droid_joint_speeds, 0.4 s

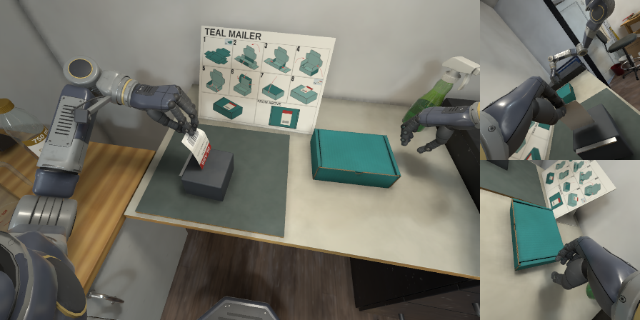R joints 53 69 -48 54 79 -89 -59, 577 -398 1018, 0 0 -100, 65 76 0, 24, tips 15 28 124, 21 66 126, 4 67 125, -12 67 121, -27 69 109. L joints 50 56 -45 75 116 -100 -67, 470 181 1098, -3 -58 -82, 4 82 -58, 0, tips 14 -39 123, 19 -48 125, 4 -51 125, -12 -47 121, -27 -49 109. Torso joints 620. Base. Head 8 52. Camera 109 11 1474, 61 9 -79, 14 -99 0

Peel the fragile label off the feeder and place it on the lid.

[0.00, 0.01, 0.01, -0.05, 0.00, 0.00, -0.04, 0.75, 0.000, 0.000, 0.000, 0.000, 0.000, 0.000, 0.000, 0.000, 0.000, 0.000, 0.000, 0.000, 0.000, 0.000, 0.000, -0.09, -0.21, -0.16, 0.71, -0.57, 0.97, 0.75, 1.00, 0.000, -0.011, -0.005, 0.001, 0.003, -0.003, 0.001, 0.005, -0.003, 0.001, 0.003, -0.003, 0.000, 0.000, 0.000, -0.001, 0.000, 0.000, 0.000, 0.00, 0.00]
